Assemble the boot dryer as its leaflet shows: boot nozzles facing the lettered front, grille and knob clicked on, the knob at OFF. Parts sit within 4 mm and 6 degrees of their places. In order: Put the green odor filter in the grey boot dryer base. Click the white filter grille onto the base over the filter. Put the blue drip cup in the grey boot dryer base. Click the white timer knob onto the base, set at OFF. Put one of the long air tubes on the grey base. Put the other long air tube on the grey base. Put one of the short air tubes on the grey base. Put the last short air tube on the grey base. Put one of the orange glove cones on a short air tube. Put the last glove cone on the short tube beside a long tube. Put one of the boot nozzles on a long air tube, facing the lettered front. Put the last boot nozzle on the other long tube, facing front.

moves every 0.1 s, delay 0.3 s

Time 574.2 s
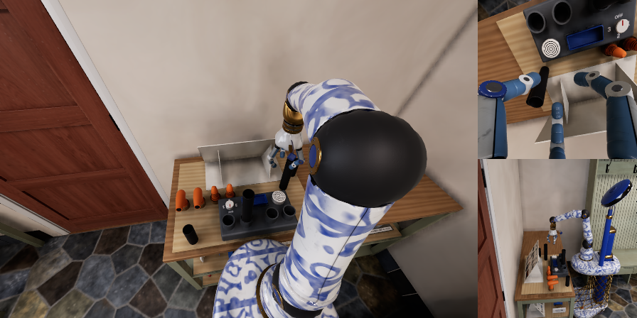C547 R546620362500600499425500566053t500466646i529517647m470517647e535533285

R518513523501518499500
R517511523501518499500
R517510522501517500500
R515508518501514500500
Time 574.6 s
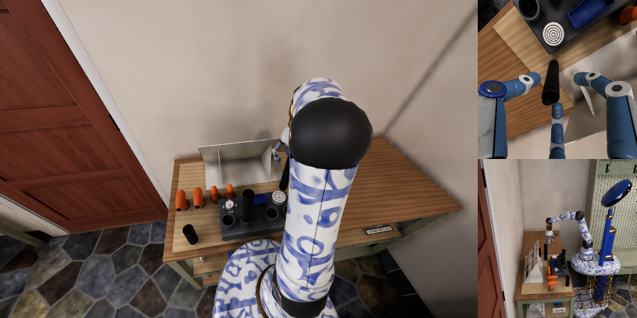C547 R553625371500600499443501582053t500466646i529517647m470517647e533536295

R510505514501511500500
R505502507
hold
hold
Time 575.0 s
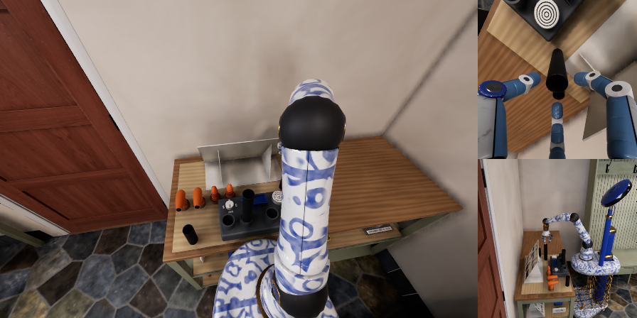C547 R560629381500600499467501594053t500466646i529517647m470517647e532542309

hold
R500510500500501499500
R500520499
R500523499
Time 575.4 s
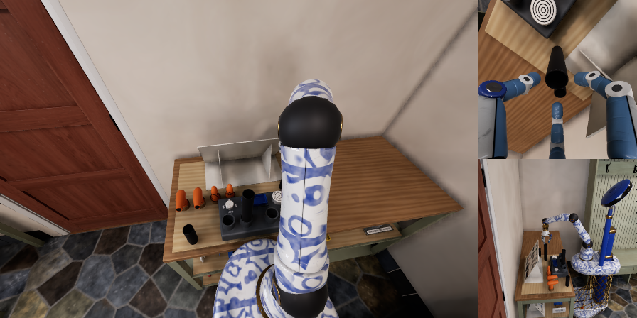C547 R560629381500600500467500595053t500466646i529517647m470517647e533542309

R500522500
R500519500
R500514500
R501507499
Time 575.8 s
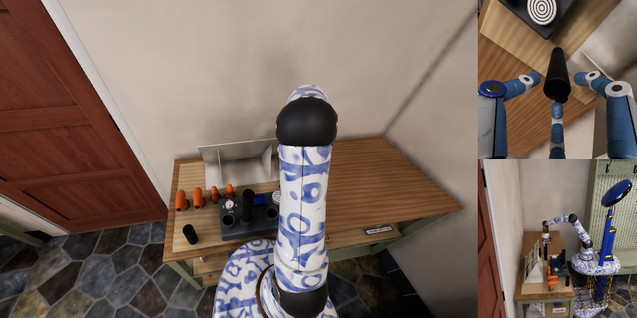C547 R561638381500600499468501595053t500466646i529517647m470517647e532543311

hold
R500500500
hold
hold
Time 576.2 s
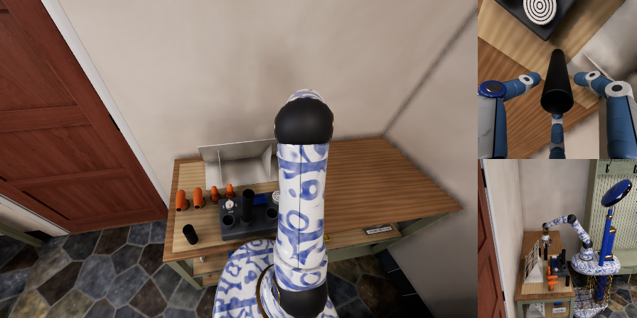C547 R561643381500600499468501595053t500466646i529517647m470517647e532545313

hold
Rt500505500i495497500m506497500
Rt500511500i490494500m510494500
Rt500511500i490494500m511494500
Rt500512500i489494500m511494500
Rt500502499i496497498m505497498
Rt500509495i487492492m514492492
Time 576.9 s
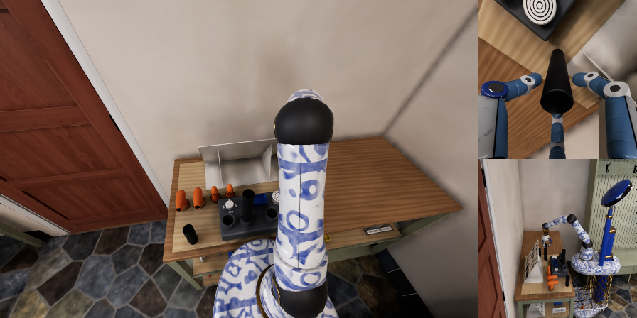C547 R561643381501600500468501595044t500470646i526515647m474515647e532545313

Rt500516491i478487486m523486485
Rt500519491i476487486m524486485
R500499500i477488488m523487487
Rm522488488
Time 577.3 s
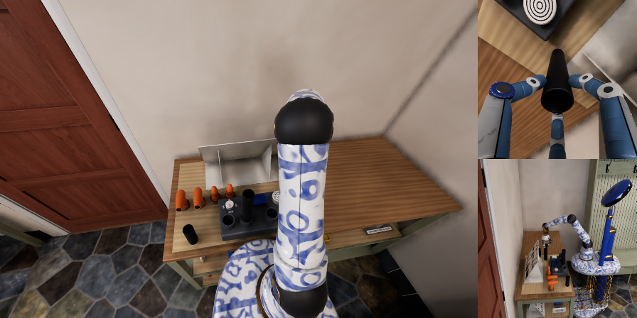C547 R561643381501600500468500595035t500474647i522513647m478513647e532545313

Ri478487488
hold
hold
R498484497e496495493
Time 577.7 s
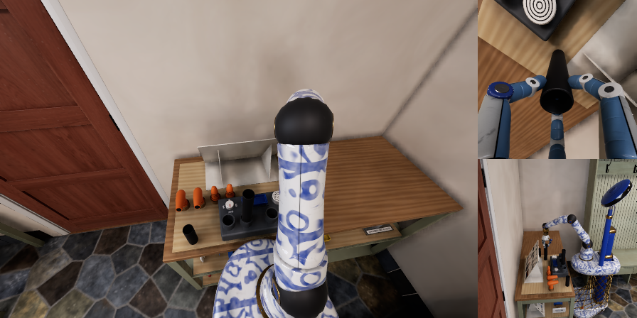C547 R561643381501600500468501595033t500475646i521512646m479512646e532545313

R496468493
R491460485
R487458478
R484460472
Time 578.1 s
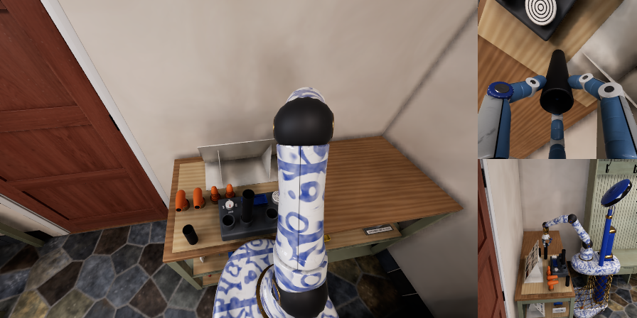C547 R560636379501600500468500595033t500475646i521512646m479512646e531542309

R482464466
R481470461
R480477458498499500500
R479485455
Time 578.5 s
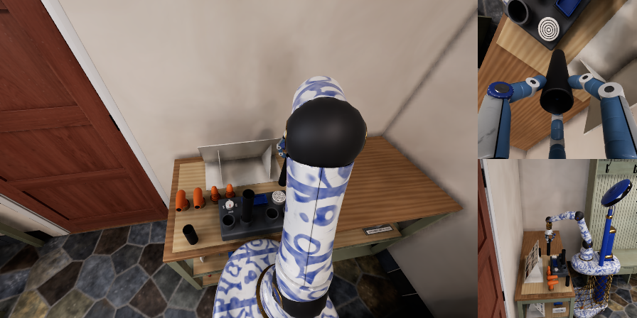C547 R554621370501600501468500595033t500475646i521512646m479512646e532536296

R478492453
R479499452
R480505454
R483508463
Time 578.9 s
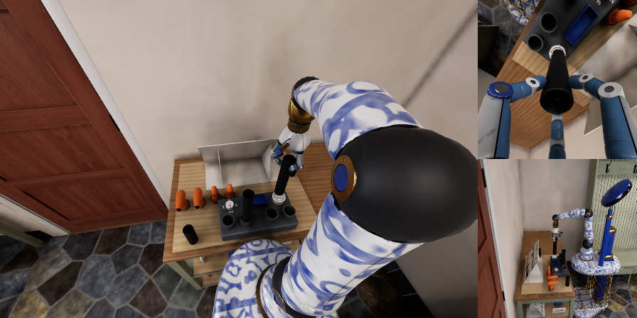C547 R545612350501600500467500595033t500475646i521512646m479512646e539531274

R488508473
R494505486
R498501495
hold
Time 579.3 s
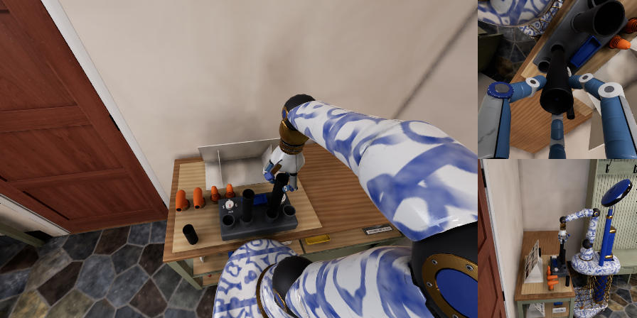C547 R537614333501600500467501595033t500475646i521512646m479512646e548532256

hold
R501502503
R502504506
R502504505
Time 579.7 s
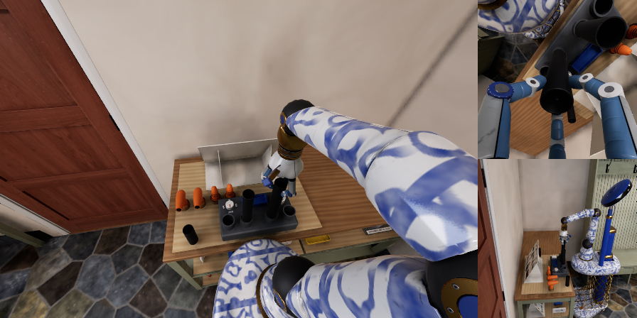C547 R536615330501600499467502595033t500475646i521512646m479512646e549533253

R501504503
R500505501
R500506500
R500508500
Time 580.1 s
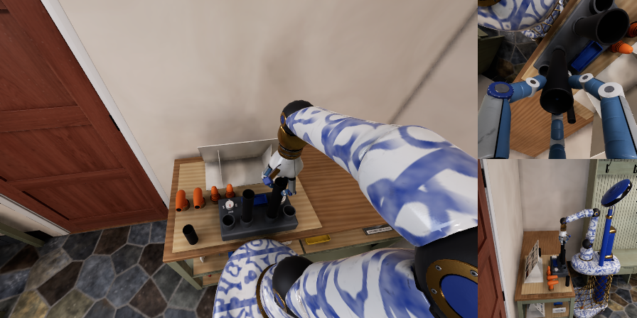C547 R537616332501600498467502595033t500475646i521512646m479512646e548532255

R500510500
R500515501500500501500
R501519501499500501500
R501518501t500519491i478486488m521487488
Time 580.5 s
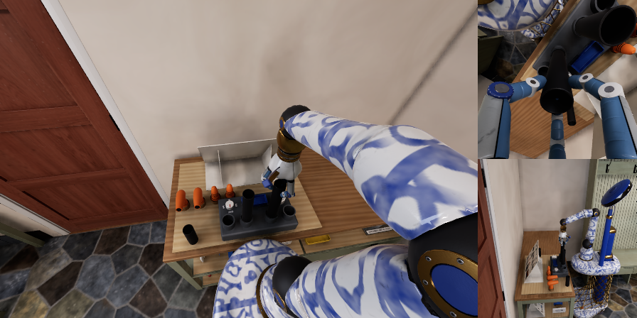C547 R537620332501600499467502595033t500475646i521512646m479512646e547532256

R500514500
R500507500
hold
R500501500
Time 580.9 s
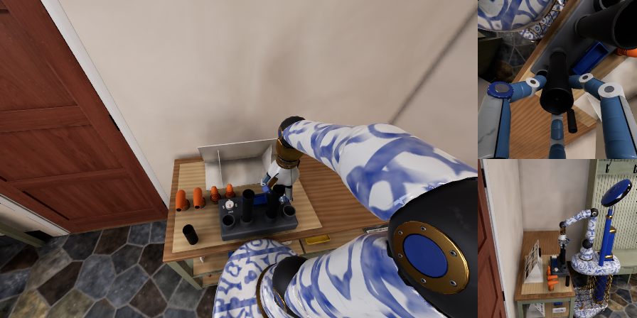C547 R537627333500600497467503595033t500475646i521512646m479512646e545531260

hold
Rt500514494i483489492m516490492
R500500500t500505498i494496498m506496498
Rt500499500i501500500m499500500
R500500500t500499500i501501500m499501500
Rt500499500i501501500m499501500
Rt500498500i502501500m499501500
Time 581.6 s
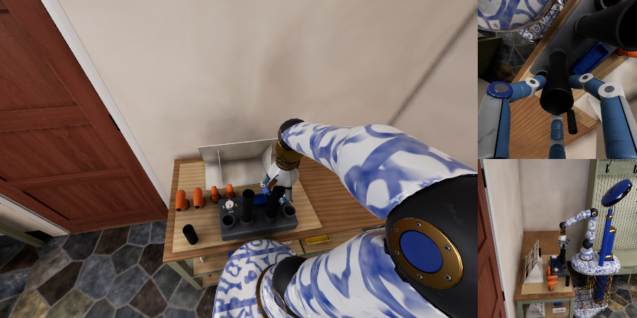C547 R537628333500600498467502595037t500473646i523513646m477512646e545531260

Rt500494500i505503500m495503500
Rt500494500i506503500m494504500
R500499500t500496500i504502500m495503500
Ri502501500
hold
R500498500t500499500i501501500m499501500
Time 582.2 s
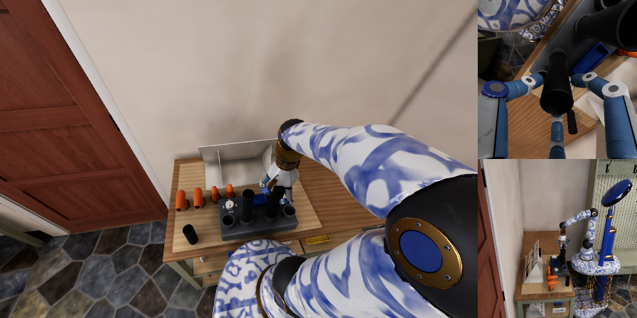C547 R537628333500600498467502595046t500468646i527515646m473515646e545531260

R500486500
R501473502i501501500
R505470508
R510474517499499500500
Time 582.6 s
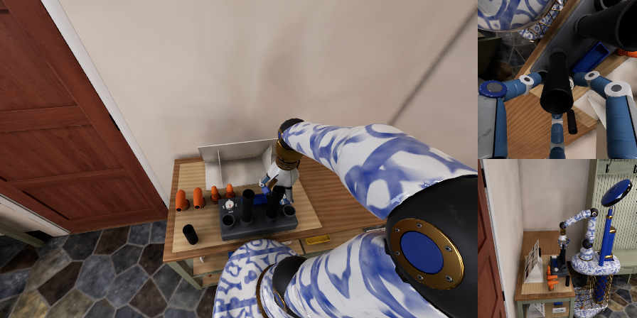C547 R537628332500600498467502595051t500467646i529516646m471517646e545531260

R518485530500494500500
R526497540501489500500
R530507544502486501500
R531513543503484501500
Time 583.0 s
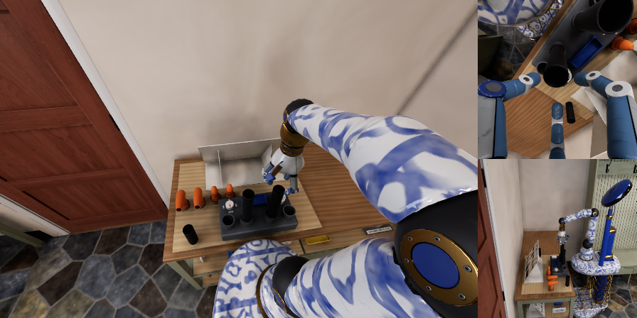C547 R539616336500600498467502594053t500466646i530517646m470517647e545531260

R530518541504483501500
R530521540504482501500
R530524540503482501500
R529525540503482501500
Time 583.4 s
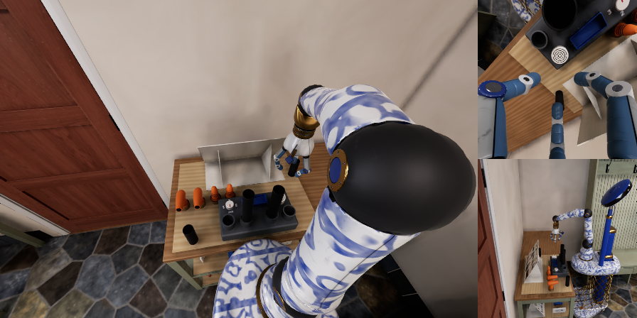C547 R551618354498600499448500586053t500466646i530517646m470517647e537531278

R527526541503482502500
R524526541503483502500
R521527543504483502500
R518527544503482502500
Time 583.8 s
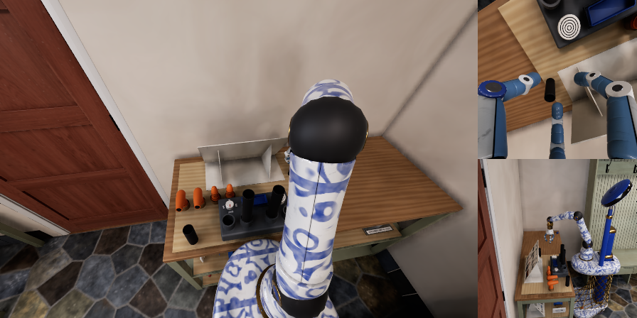C547 R564628372495600502427495568053t500466646i530517646m470517647e534538302

R513531541503484502500e516535539
R509535536503488502500e513535533
R505534523502494501500
R503528511
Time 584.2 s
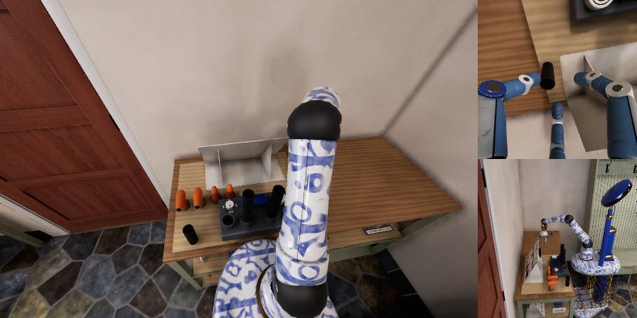C547 R573639391490600503412490546053t500466646i530517646m470517647e541551322

R501516504
R500506501501500500500
hold
hold
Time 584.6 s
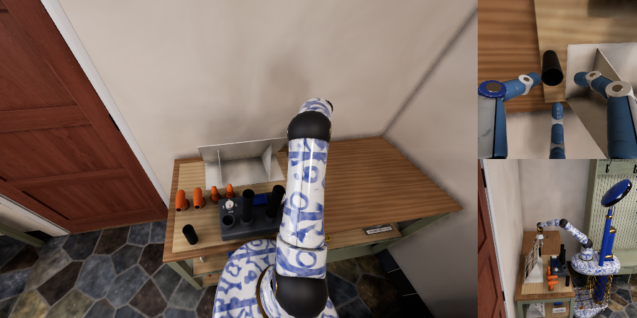C547 R576653402488599503407488536053t500466646i530517646m470517647e545563333

R500508501t500499500i501500500
R499517501
R500521501
R500520500
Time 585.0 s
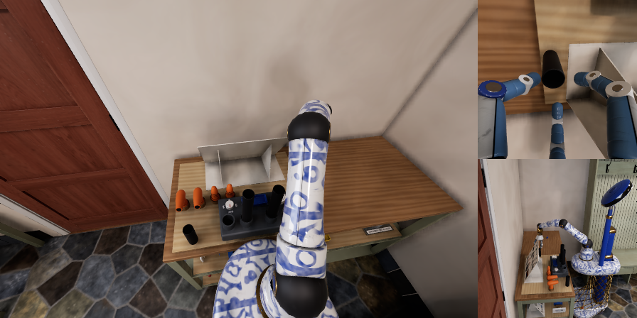C547 R576655402488599504407487536053t500466646i530517646m470517647e546564334

R500516500
R500513500
R500507500
hold
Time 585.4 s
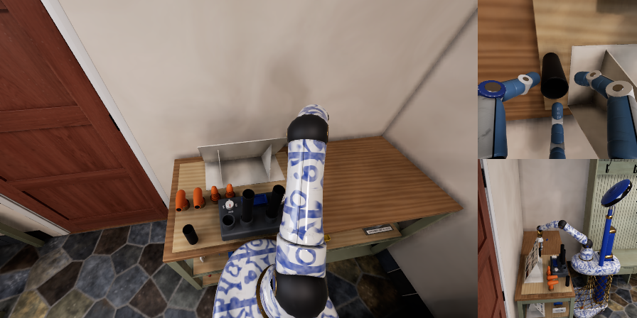C547 R575664402488599504408487536054t500465646i530517646m470517647e546568336

hold
Rt500502500i498499500m502499500
Rt500507500i493496500m507496500
Rt500511500i490494500m510494500
Rt500511500i490494500m510494500
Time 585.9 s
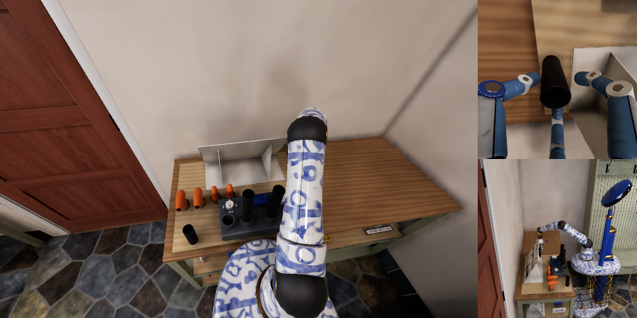C547 R576666403488599504408487536054t500465646i530517646m470517647e547568336

Rt500511500i489494500m510494500
Rt500502499i497498498m504497498
Rt500507496i489494494m512492493
Rt500513493i482490489m520488488
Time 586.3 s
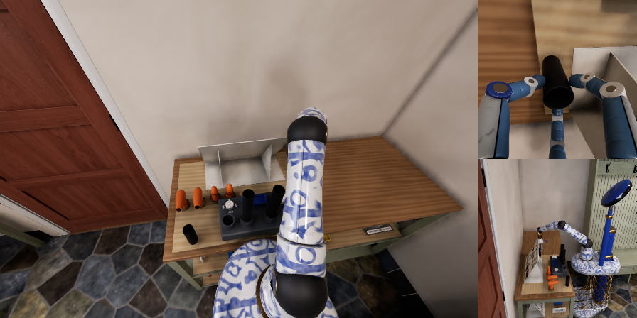C547 R576666403488599504408487536037t500473647i523513647m477513647e547568336

Rt500511496i487493494m514492493
Rt500511496i488494495
hold
Rm513492494
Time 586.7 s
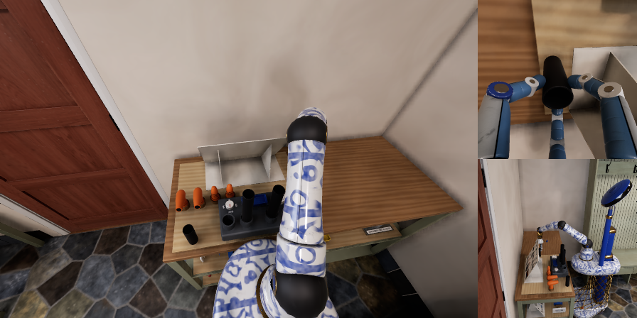C547 R576666403488599504408487536034t500474646i521511646m479512646e547568336

hold
R500498499
R502489493
R505479485
R508473474
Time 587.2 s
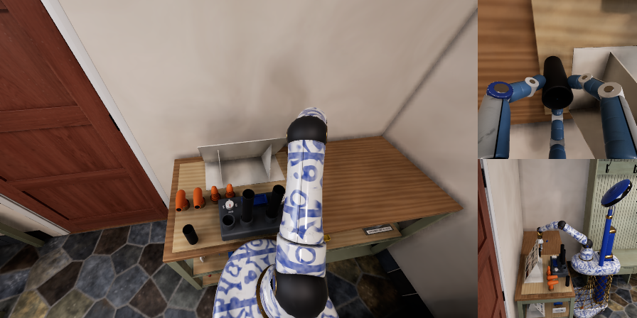C547 R576666402488599504408487536034t500474646i521511646m478512646e547568336

R509473465t500512495i487494494m514491493
R509473459t500513494i485493493m515490492e495470472
R507474458t500515494i483491492m517488491
R503475457t500515494i483490491m519488490
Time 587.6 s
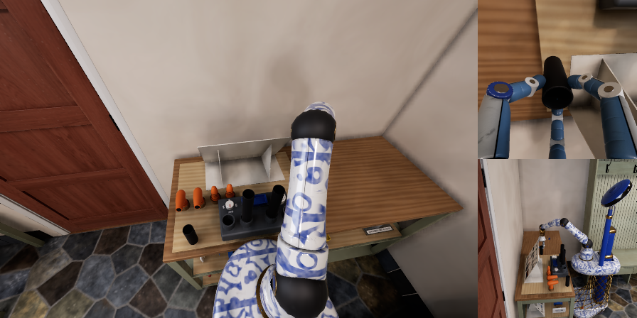C547 R578657394488599504408487536034t500474646i521511646m478512646e546561331

R499476456
R494478456
R489480457498499500500
R483483458
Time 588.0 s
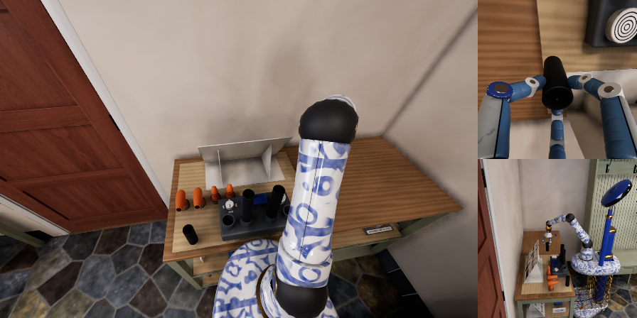C547 R580646375488599505408487536034t500474646i521512646m478512646e545547316

R478486458
R475490459499500500500
R472494460
R470499462
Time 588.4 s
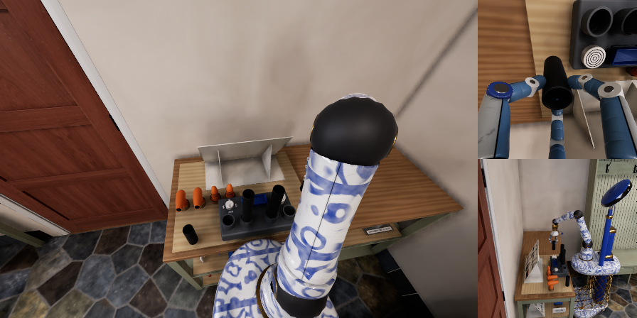C547 R575638356488599504407488535034t500474646i521511646m478512646e542537298

R471503465
R475506473
R482506480
R490504490
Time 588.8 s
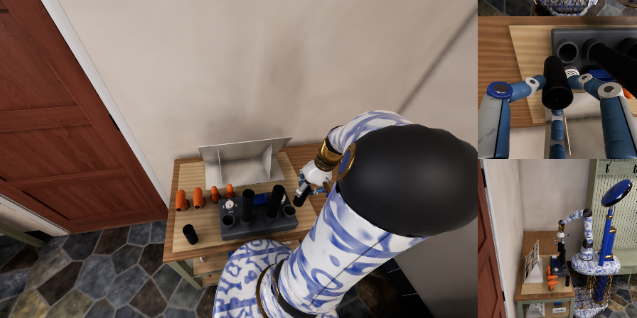C547 R562636339489599505407488535034t500474646i521511646m478512646e541531275

hold
Rt500510496i490494496m512491494
hold
R500500501
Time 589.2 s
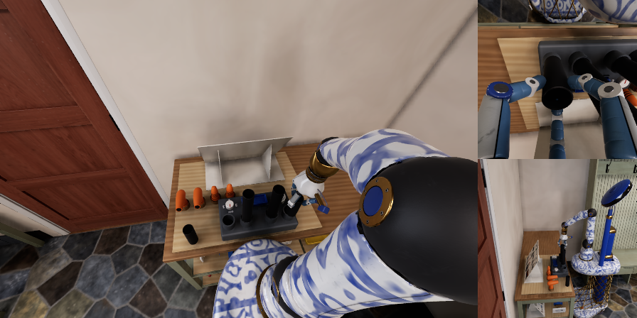C547 R556638332489599504407488535034t500474646i521511646m478512646e541531265

R500501505
R500502509
R500503508
R500504505
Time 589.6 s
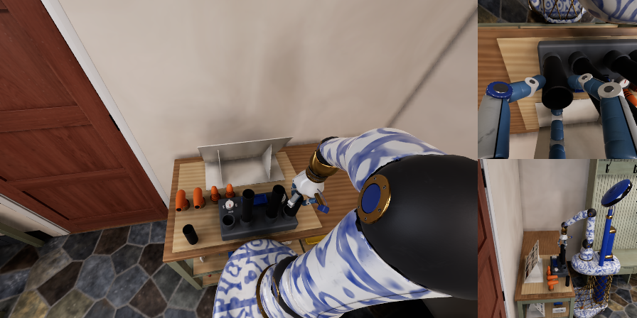C547 R556638332489599504407488535034t500474646i521512646m478512646e541531265

R500505502
R500505501
R500507500
R500511499
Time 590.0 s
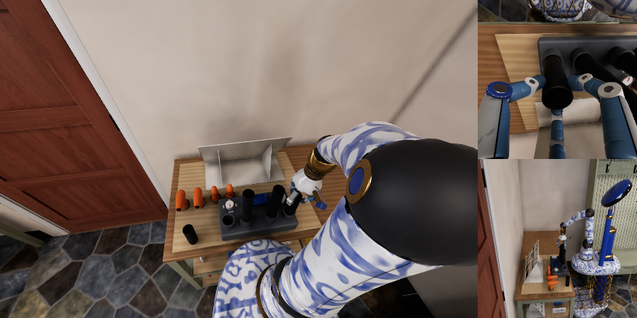C547 R556640335489599503407488535034t500474646i521512646m478512646e541531270

R499516500
R499519500501500499500
R500518500t500512495i489493495m513490493
R500514499t500513495i487492494m515489492
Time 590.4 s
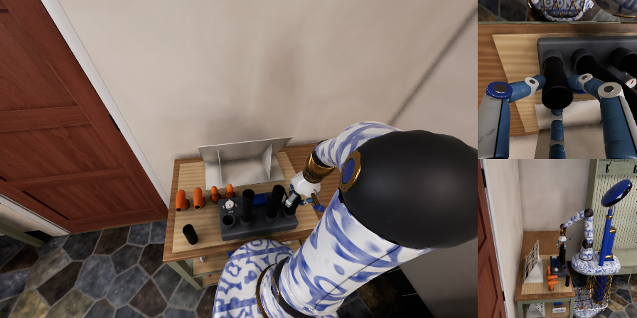C547 R555644335488599503407488535034t500474646i521512646m478512646e540531273

R500507500t500515494i485491493m517488491
Rt500514495i487492494m515489492
Rt500512495i489494495m513490493
Rt500511496i490494496m512491494
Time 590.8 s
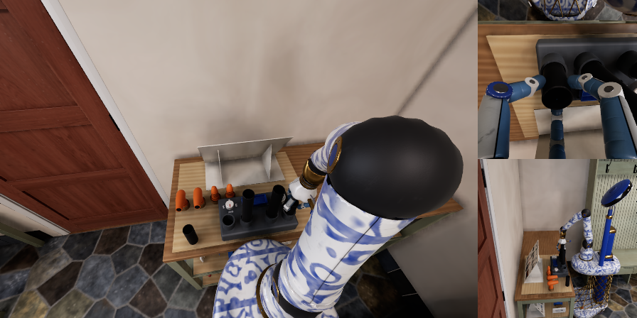C547 R555651335489599504407489535034t500474646i521511646m478512646e540531279

hold
R500494499
R500488498
R502489494
R503495491
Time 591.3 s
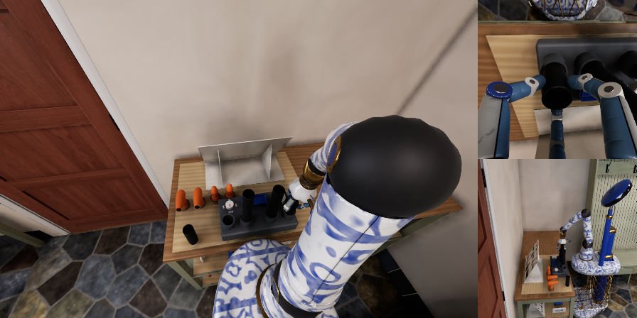C547 R555651335489599504407489535034t500474646i521511646m478512646e540532279

R502498493499500500500
Rt500511495i489491494m517487491
R501499496t499511495i488490493m521484489
Rt499512494i486490492m524483487
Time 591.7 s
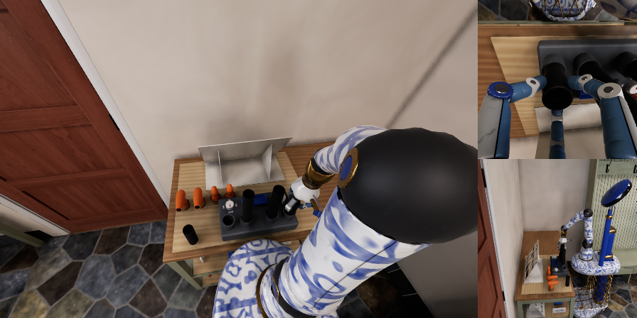C547 R556648333489599505407488535034t500476646i520512646m476514647e541531273

R501500497t499512495m522484489
R500502500t499512495
R499504504499500500500t499512495i487490493
R498507504t499512495
R499508502t499513494i486492493m522485488
R500506500t499512495i489495495m519487490
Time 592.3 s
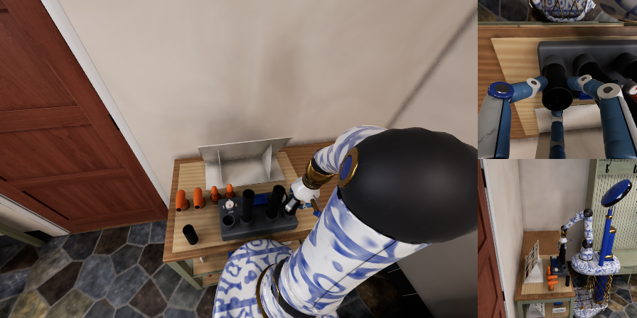C547 R556648333489599504407489535034t500476645i519512645m475514647e540531274

R500503500t499510496i492497497m516489492
R500502500t499510496
Rt499510496i491496496m518488491
Rt499512495i488495495m519486489
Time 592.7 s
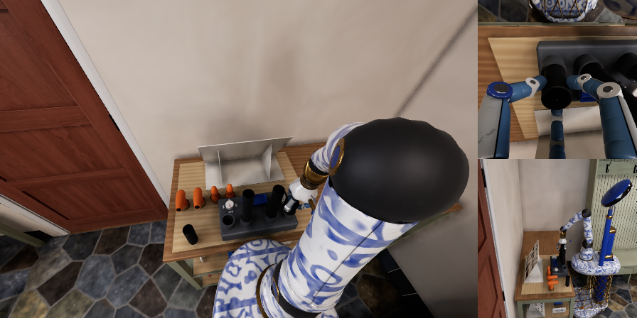C547 R556651334490599503407489535034t500475645i520511645m476513646e540531279

Rt499513495i486494494m521485488
Rt499511496i489495495m517488491
R500500499t500503499i496498499m506496498
R500499500t500499500i501500500m499500500
Rt500498500i501501500m499501500
Rt500498500i502501500m499501500
Rt500498500i502501500m499501500
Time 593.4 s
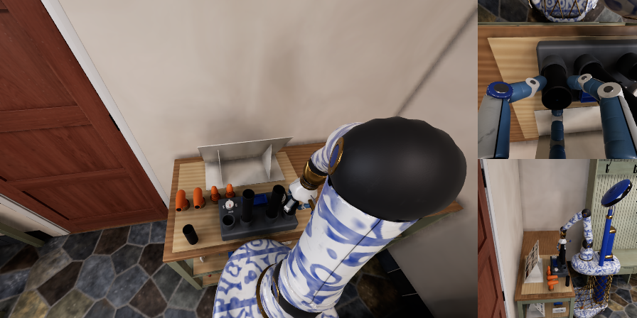C547 R556651334490599503407489535035t500475645i520511646m476514647e540531278

Rt500495500i506504500m496502500
Rt500495501
Ri505504501
Rt500498501
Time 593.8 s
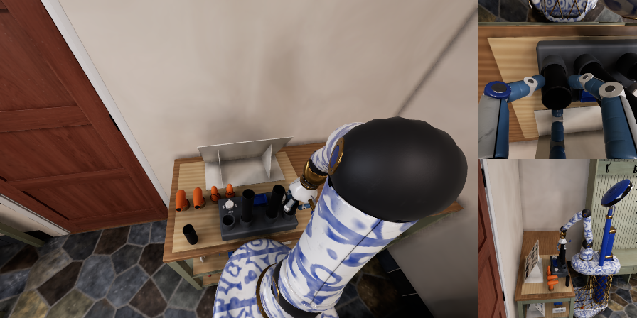C547 R556651334489599503407489535040t500472645i523512646m474515647e540531278

hold
R500497500t500498500i502501500m499501500
R500486500
R500474500
